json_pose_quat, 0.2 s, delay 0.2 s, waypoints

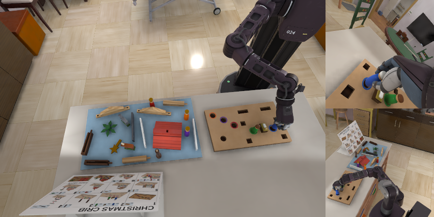R 573 -19 825, 0 0 -100, 92 40 0, 16, tips 13 25 104, 20 54 105, 5 54 105, -8 35 48, -18 34 44. Base. Camera 1028 -371 1597, -44 -20 -87, -30 95 -7
{"arm": {"position": [0.573, -0.019, 0.825], "rotation": [0.003, -0.547, -0.837, -0.001], "gripper": 0.016, "thumb": [0.013, 0.025, 0.104], "index": [0.020, 0.054, 0.105], "middle": [0.005, 0.054, 0.105], "ring": [-0.008, 0.035, 0.048], "little": [-0.018, 0.034, 0.044]}, "base": [0.000, 0.000, 0.000]}

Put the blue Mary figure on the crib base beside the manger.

{"arm": {"position": [0.573, -0.019, 0.821], "rotation": [-0.012, -0.547, -0.837, -0.002], "gripper": 0.001, "thumb": [0.015, 0.044, 0.098], "index": [0.019, 0.044, 0.102], "middle": [0.004, 0.044, 0.102]}, "base": [0.000, 0.001, 0.000]}
